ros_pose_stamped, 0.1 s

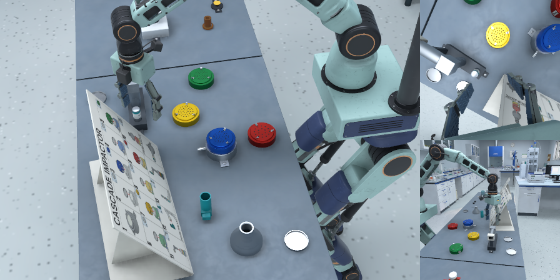R 604 -13 916, -1 -1 -100, -77 64 1, 93. Base. Camera 552 1170 2068, -7 -66 -74, -99 15 -3
pose: {position: {x: 0.6040, y: -0.0130, z: 0.9163}, orientation: {x: 0.422, y: -0.907, z: 0.000, w: 0.007}}
gripper: {position: 0.0932}
base: {forward: 0.0000, left: 0.0000, turn_left: 0.000}

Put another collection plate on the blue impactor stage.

pose: {position: {x: 0.6538, y: -0.0349, z: 0.9153}, orientation: {x: 0.362, y: -0.932, z: 0.004, w: 0.003}}
base: {forward: -0.0001, left: 0.0002, turn_left: 0.000}
